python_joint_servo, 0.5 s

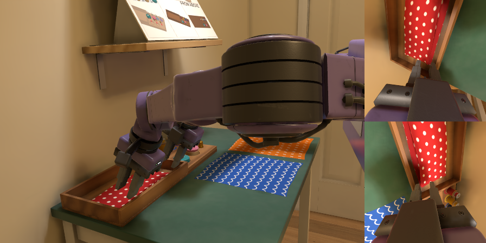R joints 86 13 89 86 -89 -102 27, 574 17 63, 45 -7 -89, 88 -14 46, 24. L joints 105 49 66 101 -85 -65 -24, 606 203 63, 45 -8 -89, -88 15 -46, 24. Torso joints 647. Base. Camera 252 758 373, 34 -91 -24, -94 -34 -5
right.servo_j([1.507, 0.222, 1.549, 1.509, -1.549, -1.787, 0.468])
right.gripper.move(0.024)
left.servo_j([1.839, 0.852, 1.147, 1.765, -1.487, -1.143, -0.417])
left.gripper.move(0.024)
torso.move(0.647)
base.move(0.000, 0.000, 0.000)

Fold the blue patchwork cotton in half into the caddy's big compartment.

right.servo_j([1.566, 0.233, 1.586, 1.554, -1.400, -1.875, 0.513])
left.servo_j([1.919, 0.886, 1.160, 1.810, -1.333, -1.266, -0.423])
torso.move(0.645)
